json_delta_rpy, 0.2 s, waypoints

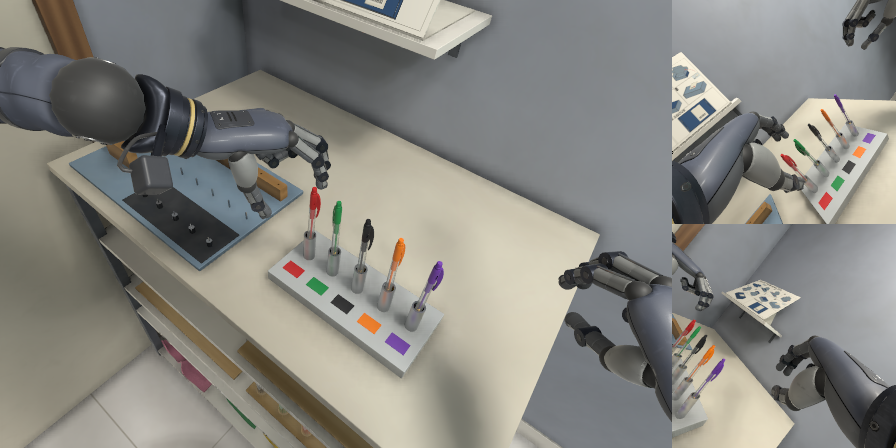R 537 -258 241, 55 49 -68, 50 46 73, 22, tips 15 28 125, 23 66 125, 7 66 126, -10 40 66, -21 39 60. L 491 69 213, 32 -23 -92, -82 41 -39, 65, tips 15 -5 126, 23 -83 126, 6 -88 126, -10 -40 66, -22 -40 60. Base. Camera 214 -182 553, 58 38 -72, 61 -79 8

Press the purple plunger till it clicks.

{"right": {"position": {"x": 0.0, "y": -0.1, "z": -0.1}, "thumb": {"thumb_x": 0.1, "thumb_y": -0.1, "thumb_z": 0.0}, "middle": {"middle_x": 0.0, "middle_y": 0.1, "middle_z": 0.0}, "ring": {"ring_x": -0.2, "ring_y": 0.0, "ring_z": -0.1}, "little": {"little_x": 0.3, "little_y": 0.0, "little_z": 0.0}}, "left": {"position": {"x": 12.5, "y": 2.3, "z": 0.4}, "rotation": {"roll": 3.6, "pitch": 3.6, "yaw": -7.9}, "grip": 0.56, "thumb": {"thumb_x": 0.0, "thumb_y": -2.0, "thumb_z": -2.0}, "index": {"index_x": 0.0, "index_y": 11.0, "index_z": 0.0}, "middle": {"middle_x": 0.0, "middle_y": 12.0, "middle_z": 0.0}, "ring": {"ring_x": 0.5, "ring_y": 0.2, "ring_z": 0.2}, "little": {"little_x": 0.2, "little_y": 0.0, "little_z": -0.2}}, "base": {"forward": -0.1, "left": 0.0, "turn_left": 0.0}}
